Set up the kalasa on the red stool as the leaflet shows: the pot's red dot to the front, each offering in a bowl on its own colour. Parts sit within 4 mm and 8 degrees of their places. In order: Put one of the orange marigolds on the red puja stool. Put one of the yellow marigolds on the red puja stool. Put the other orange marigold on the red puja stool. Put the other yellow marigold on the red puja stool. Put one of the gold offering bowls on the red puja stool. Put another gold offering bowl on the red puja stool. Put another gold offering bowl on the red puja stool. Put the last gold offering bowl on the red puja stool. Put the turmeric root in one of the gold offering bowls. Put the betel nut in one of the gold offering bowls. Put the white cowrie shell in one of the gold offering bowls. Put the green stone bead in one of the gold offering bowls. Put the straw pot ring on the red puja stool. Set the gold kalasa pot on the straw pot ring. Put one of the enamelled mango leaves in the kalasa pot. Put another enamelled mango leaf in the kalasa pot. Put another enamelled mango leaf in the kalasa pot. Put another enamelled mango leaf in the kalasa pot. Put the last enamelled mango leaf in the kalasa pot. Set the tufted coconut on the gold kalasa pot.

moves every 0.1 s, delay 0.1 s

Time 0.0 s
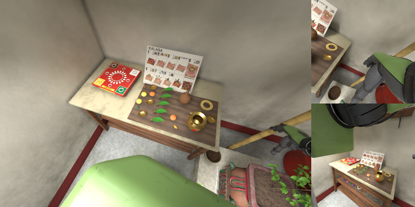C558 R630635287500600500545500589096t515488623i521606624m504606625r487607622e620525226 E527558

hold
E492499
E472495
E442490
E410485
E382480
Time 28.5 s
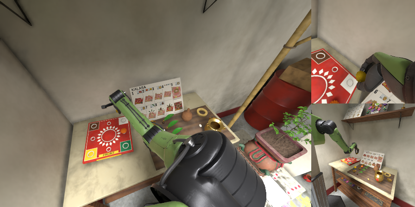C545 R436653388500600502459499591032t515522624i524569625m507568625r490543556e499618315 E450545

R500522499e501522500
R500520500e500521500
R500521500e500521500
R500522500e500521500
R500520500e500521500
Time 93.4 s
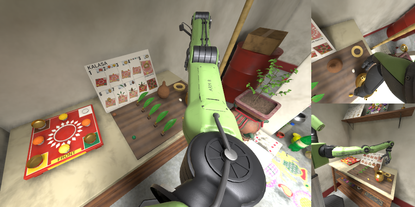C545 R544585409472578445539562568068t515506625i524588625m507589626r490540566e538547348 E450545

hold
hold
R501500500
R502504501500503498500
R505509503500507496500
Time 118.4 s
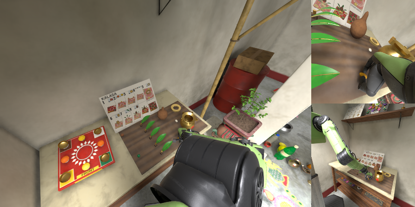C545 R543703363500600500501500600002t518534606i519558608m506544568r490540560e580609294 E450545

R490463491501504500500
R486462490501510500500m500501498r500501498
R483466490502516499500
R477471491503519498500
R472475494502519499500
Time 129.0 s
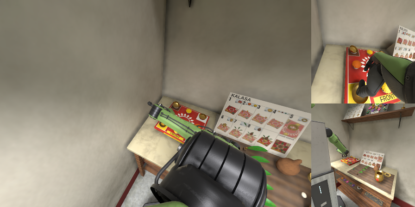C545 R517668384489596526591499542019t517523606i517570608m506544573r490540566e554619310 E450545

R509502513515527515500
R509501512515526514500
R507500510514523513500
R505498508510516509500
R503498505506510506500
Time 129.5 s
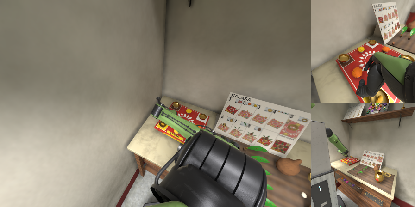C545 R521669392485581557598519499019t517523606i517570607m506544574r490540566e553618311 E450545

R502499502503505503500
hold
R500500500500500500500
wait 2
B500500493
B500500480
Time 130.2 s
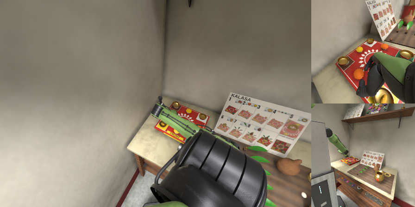C545 R522668393486578561597523493019t517523606i517570607m506544574r490540566e552618311 E450545

R501500499 B500500465
R502500499 B500500453
B500500443
B500500435
R500500500 B500500429
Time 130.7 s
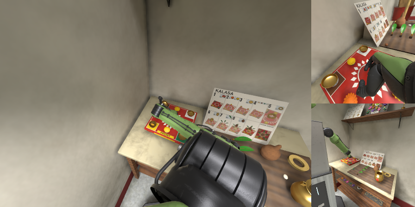C545 R522668393486578561597523493019t517523606i517570607m506544574r490540566e552618311 E450545

R501500500 B500500427
B500500428
B500500432
B500500437
B500500446
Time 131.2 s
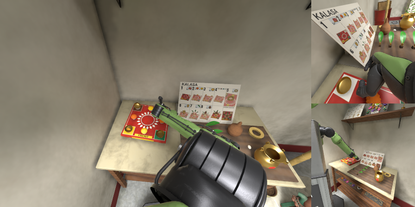C545 R522668393486578561597523493019t517523606i517570607m506544574r490540566e552618311 E450545

R499499499 B500500457
B500500471
R499499500 B500500485
R498499501
hold
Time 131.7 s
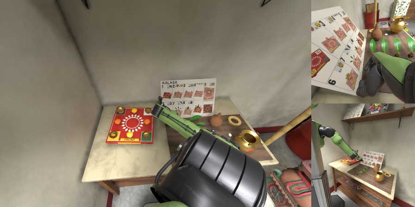C545 R522668393486578561597523494019t517523606i517570607m506544574r490540566e552618311 E450545

hold
hold
hold
R500501499498497498500
R499502498496494496500
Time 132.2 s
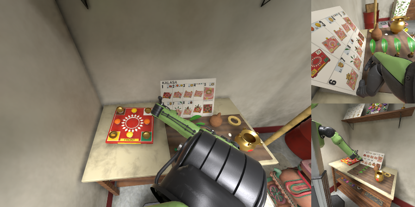C545 R522668393486578561597523493019t517523606i517570607m506544574r490540566e552618311 E450545

R498503497494489494500
R498505496491484491500
R498506494488480489500
R497507493487478488500
R497507493487476487500
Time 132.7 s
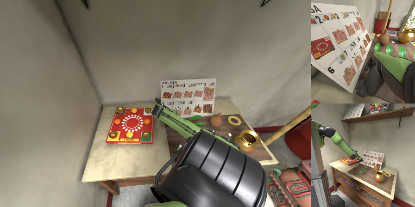C545 R521671390484588545598509515019t517523606i517570607m506544574r490540566e553618311 E450545

R498507493487476487500
R498508493487476487500
R500510493487477488500
R502512494488479489500
R503512496489481490500
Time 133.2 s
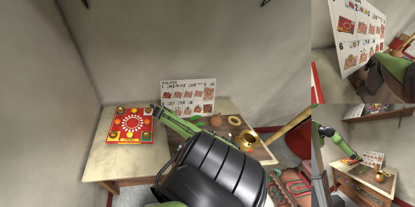C545 R521676385494599516582496557019t517523606i517570607m506544574r490540566e554619310 E450545

R503510497492487493500
R502508498495492496500
hold
R500501499
R500500500500500500500
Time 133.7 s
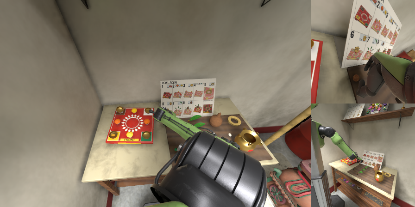C545 R522681383504600502567496574019t517523606i517570607m506544574r490540566e553619309 E450545

hold
hold
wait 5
R499504501500499501500
R499509502500498501500
R498515503499497502500
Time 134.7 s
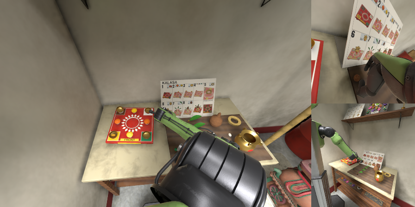C545 R522682384503600502567496574019t517523606i517570607m506544574r490540566e553620309 E450545

R497518503498496502500t500503500i500497500
R499515502t500502500i500498500m500500499
R500510500499498501500t500503500i500498500m499500500
R500505500t500501500i500499500
Rm500500501
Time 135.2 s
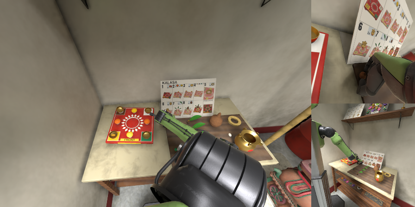C545 R521689385500600500563500578015t517526606i517568607m506544574r490540566e550621308 E450545

Rt500501500i500498500m501500500
Rt500502500i500497500
Rt501504500i501495500
Rt501504500i501495500
Ri501495500
Ri500498500
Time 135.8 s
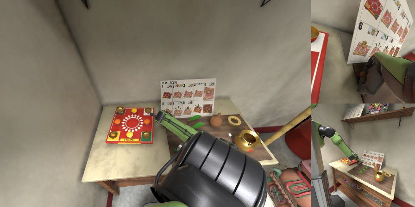C545 R521690385500600500563500578008t518530606i518562608m507544574r490540566e550621308 E450545

Rt500500499i500499499
Rt500502498i500497498m500500497r500500497
hold
Rt500503499i500496499m500500497r500500497
Ri501496499m500500497r500500497
Rm500500497
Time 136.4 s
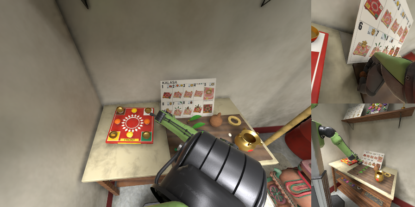C545 R522690385500600500563500578007t518531606i518562608m507544571r490540563e550621308 E450545

R499499500m500500497r500500497
R499493500501500499500m500500497r500501497
R498484500502500499500
R489472504503498499500m500500497
R478463509502494499500m500501498r500501499
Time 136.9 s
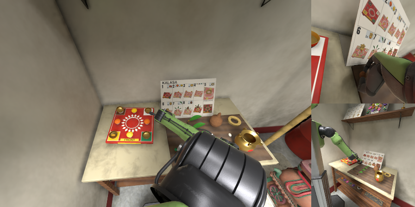C545 R521685385501600502563498578007t518531606i518562608m507544566r490541558e551621308 E450545

R465459515501490499500
R457459519500487500500
R453458520499485500500
R453457519499485499500
R453456518499485500500
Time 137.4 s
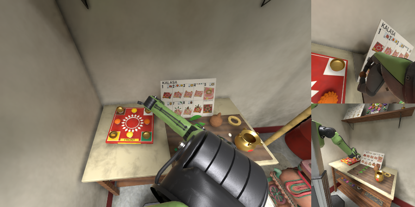C545 R500662394502600503544496590008t518531606i518562608m507545564r490542557e543619316 E450545

R454456517499485500500
R454455515499485500500
R455455513500485501500
R455454512500484501500
R456452510500484501500
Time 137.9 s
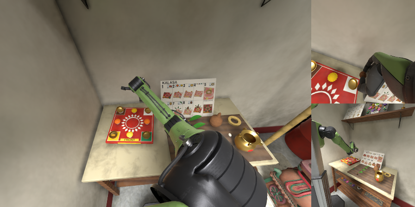C545 R475637403501600502516498599008t518531606i518562608m507545564r490542557e522613326 E450545

R456451507500485501500
R456451505499484500500
R457450503499484500500
R458449501499484500500
R462452498499485500500
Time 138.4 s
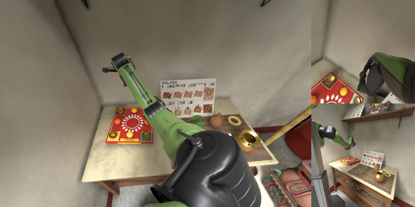C545 R451610406500600501486499599008t518531606i518562608m507545564r490542557e499599333 E450545

R465456497500486500500
R475468497500490500500
R485480497500494500500
R493491498500497500500
hold
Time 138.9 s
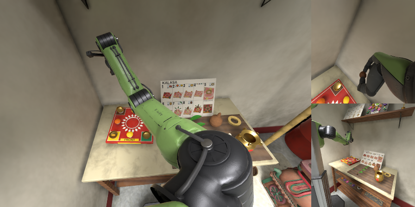C545 R437592405501600500467500594008t518531606i518562608m507545564r490542557e485584335 E450545

hold
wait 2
R499502500
R500505500e500505500
R500510500e500510500
R500514500e500514501
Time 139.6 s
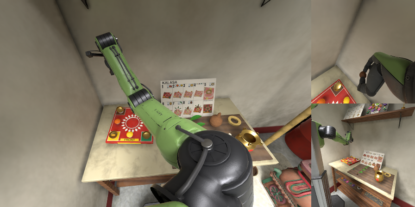C545 R437592405501600500467500594008t518531606i518562608m507545564r490542557e485584335 E450545

R500517500e500517500
R500520500e500519500
R500522500e500521500
R500523500e500522500
R500522500e500522500
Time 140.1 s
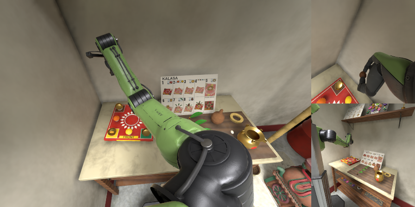C545 R437593405501600500467500594008t518531606i518562608m507545564r490542557e485584335 E450545

R500522500e500522500
R500521499e500521500
R500518499e500519500
R500519500e500519500
R500519500e500519500
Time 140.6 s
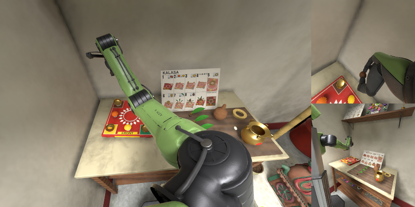C545 R437594405501600500467500594008t518531606i518562608m507545564r490542557e485585335 E450545

R500518500e500518500
R500518500e500518500
R500518500e500519500
R500520500e500520500
R500520500e500520500
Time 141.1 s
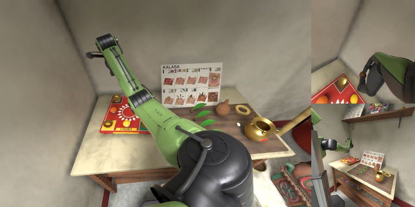C545 R437594405501600500467500594008t518531606i518562608m507545564r490542557e485584335 E450545

R500520499e500520500
R500518499e500519500
R500518500e500518500
R500518500e500518500
R500518500e500518500
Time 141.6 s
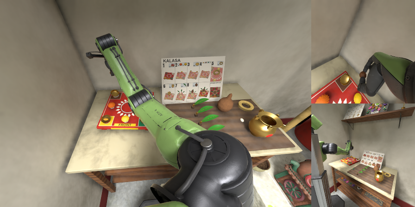C545 R437594405501600500467500594008t518531606i518562608m507545564r490542557e485584335 E450545

R500520500e500519500
R500519500e500519500
R500519500e500519500
R500519500e500519500
R500519499i501495497e500519500
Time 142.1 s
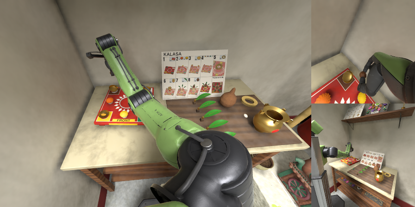C545 R437594405501600500467500594008t518531606i518562608m507545564r490542557e485584335 E450545

R500518499e500518500
R500517500e500517500
R500517500e499517500
R500518500e499518500
R500519500e500519500
